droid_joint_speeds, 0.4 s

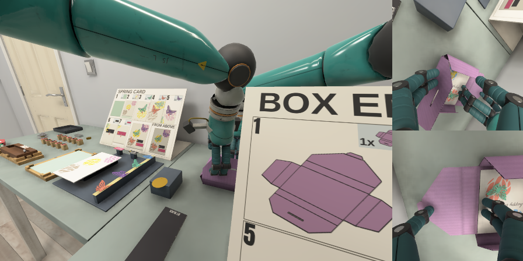R joints 87 35 -78 44 92 -77 -128, 620 -198 19, -2 2 -100, -90 43 2, 90, tips 0 -54 146, 12 53 146, -12 53 146. L joints 100 18 -86 80 -114 75 88, 522 -90 80, 40 0 -92, 92 0 40, 67, tips 0 42 141, 12 -41 142, -12 -45 145. Torso joints 468. Base. Camera 200 -9 263, 95 -9 -30, -10 -100 0

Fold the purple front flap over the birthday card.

[0.00, 0.00, 0.00, -0.01, 0.00, 0.00, 0.00, 0.29, 0.000, 0.000, 0.000, 0.000, 0.000, 0.000, 0.000, 0.000, 0.003, -0.02, -0.14, -0.02, -0.24, -0.06, 0.04, 0.20, 0.49, 0.000, 0.003, 0.002, 0.000, 0.000, 0.000, 0.000, 0.007, -0.005, 0.000, 0.000, 0.000, 0.000]
